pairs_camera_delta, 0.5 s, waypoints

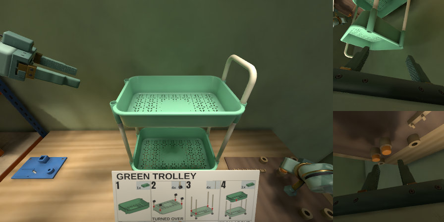R 536 243 542, 43 24 87, -78 -38 49, 42. L -244 -91 325, 68 18 71, -55 -51 66, 84. Base. Head 0 38. Camera 1418, 0 -79 -61

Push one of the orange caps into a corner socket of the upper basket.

R: position x=+13 y=+24 z=+39 rotation rx=-0.1 ry=+0.0 rz=+0.0 | L: position x=+0 y=+0 z=+1 | base forward=+0 left=+0 turn_left=+0.0
